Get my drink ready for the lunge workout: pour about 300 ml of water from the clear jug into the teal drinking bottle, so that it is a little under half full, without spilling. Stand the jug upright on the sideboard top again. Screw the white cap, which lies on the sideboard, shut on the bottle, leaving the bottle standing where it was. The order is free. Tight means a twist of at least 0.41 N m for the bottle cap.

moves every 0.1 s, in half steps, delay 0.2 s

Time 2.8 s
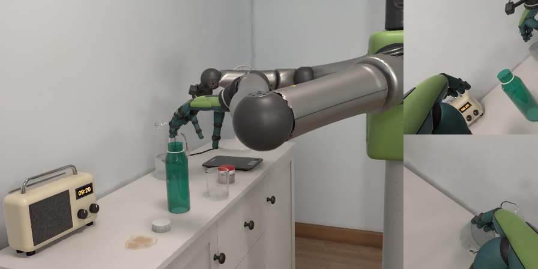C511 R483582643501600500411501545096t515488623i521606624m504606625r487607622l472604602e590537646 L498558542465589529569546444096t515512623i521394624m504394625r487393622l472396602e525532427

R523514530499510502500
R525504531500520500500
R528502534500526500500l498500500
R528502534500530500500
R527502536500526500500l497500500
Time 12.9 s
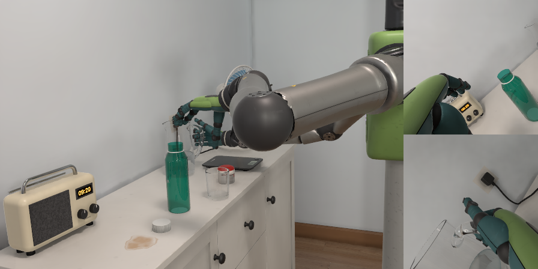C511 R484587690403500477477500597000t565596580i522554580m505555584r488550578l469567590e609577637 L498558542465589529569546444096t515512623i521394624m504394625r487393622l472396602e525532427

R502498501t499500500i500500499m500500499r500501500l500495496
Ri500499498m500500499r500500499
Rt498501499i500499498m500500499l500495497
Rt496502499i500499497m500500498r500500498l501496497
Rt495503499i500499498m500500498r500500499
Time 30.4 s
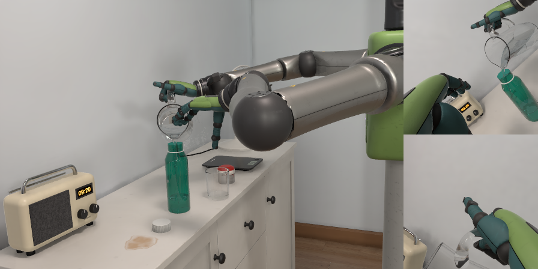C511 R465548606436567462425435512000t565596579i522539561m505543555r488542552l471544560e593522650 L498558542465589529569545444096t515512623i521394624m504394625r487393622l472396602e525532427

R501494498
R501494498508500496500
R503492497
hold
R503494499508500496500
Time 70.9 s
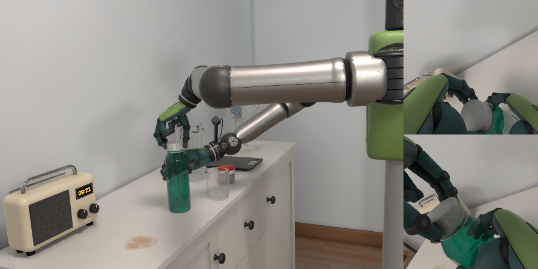C511 R476594581457534417411500546053t515510624i520577625m505579625r488583621l472602603e589547642 L477574585500600500593500463043t516488624i526430625m507430625r490458556l478458551e511524490

L499502497502586501500
L499502497502584501500
L500502500502584501500
L500502500502584501500t496455485i496527491r500499500
L503500499502584501500
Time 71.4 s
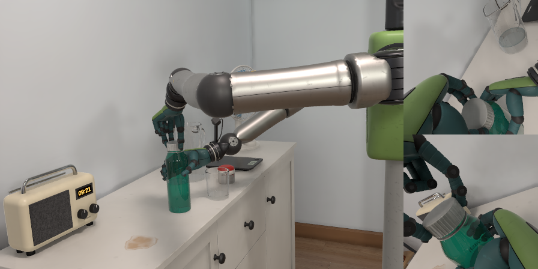C511 R476594581456534417411499546053t516510624i520576625m505579625r488582620l472602603e589546642 L477575585500600500540500409042t524486624i524427626m505431625r490458556l478458551e510528481

L503500499500570500500t488457485
Rt500545488i500478494r501493499 L504502500501552498500
Rt499542489i500482495m500488496r501492499 L503502497501532498500t485458485i498530490
L502502494498514499500
Lt484458485
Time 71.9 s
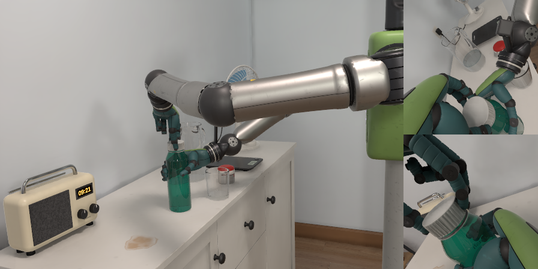C511 R475595581455534417412499547046t518512623i520571624m505575624r488581620l472602603e588545642 L477575586500600502490502401041t526484624i522426626m504431625r490457556l478458551e511533487

Lt483458485
Rt498532494i500486498m500492498r500494500 Lt490465490i500523494m501516493
Rt499510500i500495500m500498500r500499500 Lt496489499i500508499m501506498
Rt500498500i500500501m500501500r500501500 Lt503501500i499500500m500501500
Rt500498500i500501500m500502500r500502500 Lt502502500i499499500m499500500
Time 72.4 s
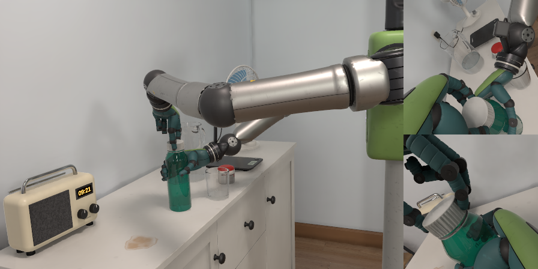C511 R475595581455534418412499548045t518513623i520572624m505575624r489580620l472602603e588545641 L477574586499600502489502401042t523484624i523425626m504430625r490457556l478458551e511533487

Rt500499500m500502500r500503500 Lt501502500i500499500m500499500
Rt500499500i500501499m500502500r500503500 Lt500502500i500499500
Rt500497500i500507500m500507500r500506500 L501504498498502499500t498504500i500496500m501494500r500501501l500501501
Rt499490500i500518500m500515500r499511501l500501499 Lt495507499i501491499m501486499r500501504
Rt498484501i500521501m499518501r499514501l500502499 Lt493510500i502484499m502480499l501502505
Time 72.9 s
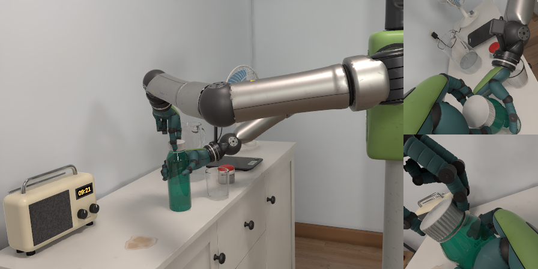C511 R476594581457534417411500546056t518507623i520576624m505580624r489585620l472602603e589547642 L477575585500600500487500401049t525488624i522420626m504426626r490458556l478458551e511533488

Rt498484500i501520500m499518501r499513501 Lt493511500i502481498m501484499r500501507l501501503
Rt499489499i501514499m499515501r500512500 Lt495507500i502485498m501492500l501501506
Ri501508499m500509500r500507500 Lt497503500i501495499r500501505
Ri500505499r500504500 Li500505501r500500502l500501504
Li499508501r500500501
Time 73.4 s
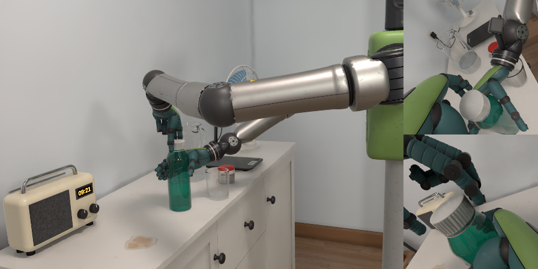C511 R476594581457534416411500546096t515488623i521605624m504605626r488605622l472604602e589547642 L477575585500600500487500401082t516500624i525398624m506406625r490459565l479460558e511533488

Li499506501
Li500503501
hold
hold
hold
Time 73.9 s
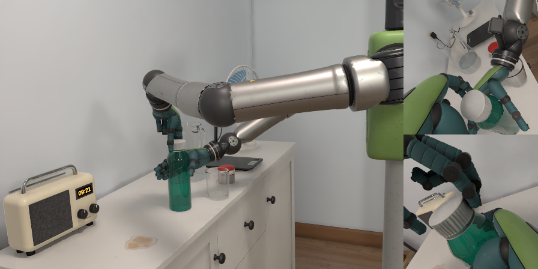C511 R476594581457534416411500546096t516487623i521606624m504606625r488607622l472604602e589547642 L477575585500600500487500401079t516500624i524406626m506406625r490459566l478461559e511533488

hold
hold
Ri500501500
L500496500
Ri501500500 L500480500
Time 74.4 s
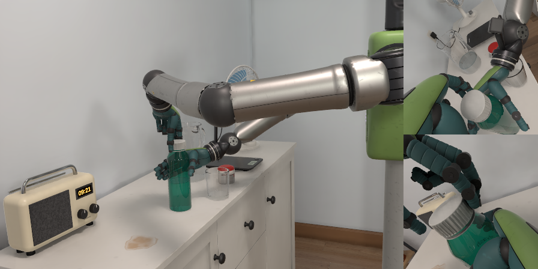C511 R476594581457534416411500546096t516487623i521607624m504606625r488607622l472604602e589547642 L477575585500600500487500401078t516500624i524407626m506406625r490459566l478461559e511533488

Ri500499500 L501460498e496474499
L507440494e495464490
L516428485e495464479
L536428466e494468453
R501500503 L553440449
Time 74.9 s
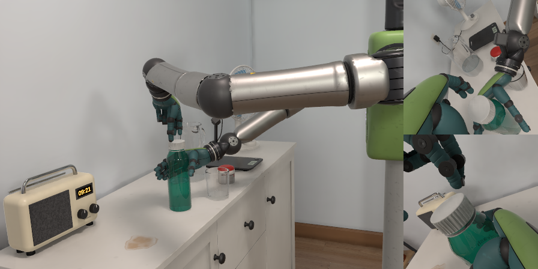C511 R476594581457534416411500546096t515487623i521606624m504606625r488607622l472604602e589547642 L479563584500600500487500401078t516500624i524407626m506406625r490459566l478461559e510526485

R509494516 L561448444
R518490537e530502524 L561454446
R527486555e539492534 L550464459
R531480565e537468537 L535476470
R532462568e534440540 L518488485
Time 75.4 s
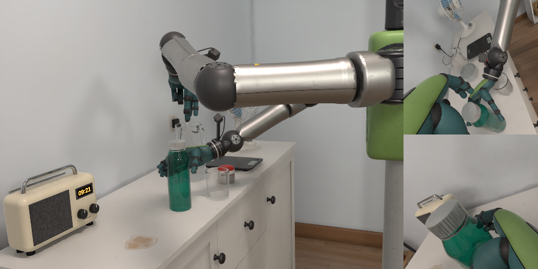C511 R479593586457534416411500546096t515487623i521606624m504606625r488607622l472604602e593547645 L492550571499600501487501401078t516500624i524407626m506406625r490459566l478461559e510522470

R533446561e530424539
R527428553e529418532
R523420543e527418525
R517432530e520430516
R510454519e512448509
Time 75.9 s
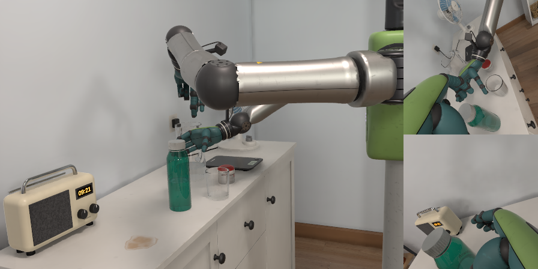C511 R488576604457534416411500546096t515487623i521606624m504606625r488607622l472604602e604528656 L496547568500600500487500401078t516500624i524407626m506406625r490459566l478461559e510520465

R505476510e505472504
Re502490501
R500500500
hold
hold
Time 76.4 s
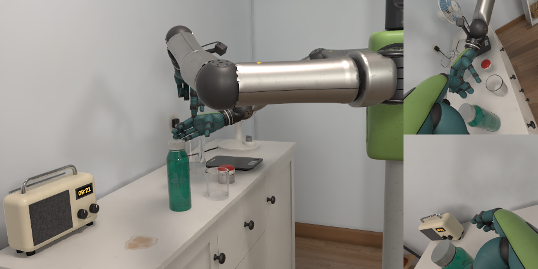C511 R489570607457534416411500546096t515487623i521606624m504606625r488607622l472604602e605521657 L496547568500600500487500401078t516500624i524407626m506406625r490459566l478461559e510520465

hold
hold
hold
hold
hold
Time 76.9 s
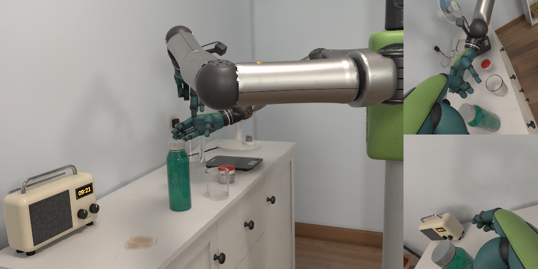C511 R489570607457534416411500546096t515487623i521606624m504606625r488607622l472604602e605521657 L496547568500600500487500401078t516500624i524407626m506406625r490459566l478461559e510520465

hold
hold
hold
hold
hold
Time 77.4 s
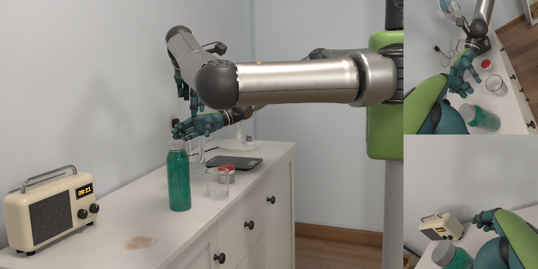C511 R489570607457534416411500546096t515487623i521606624m504606625r488607622l472604602e605521657 L496547568500600500487500401078t516500624i524407626m506406625r490459566l478461559e510520465

done
